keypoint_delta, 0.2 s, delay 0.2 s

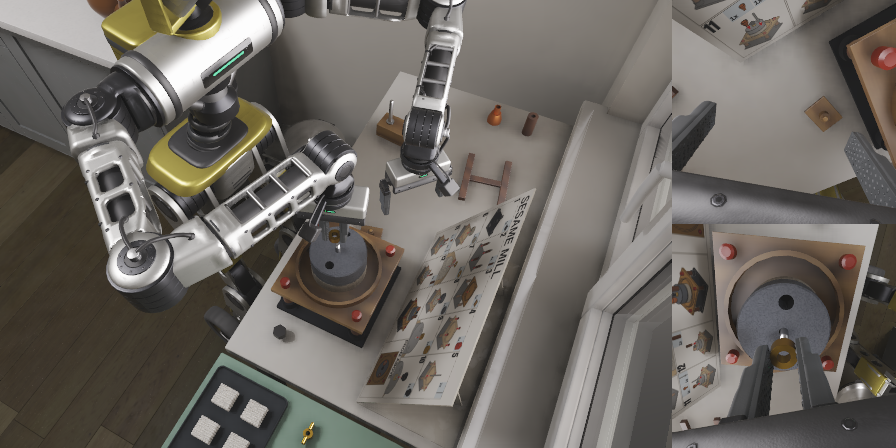R -30 792 479, 0 100 0, -99 0 17, 21. L 125 882 612, 0 100 0, -94 0 -35, 110. Base. Camera 1033, -3 85 53, 100 3 0

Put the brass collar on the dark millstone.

R502508507492500503511500498 L500500500 B500500500
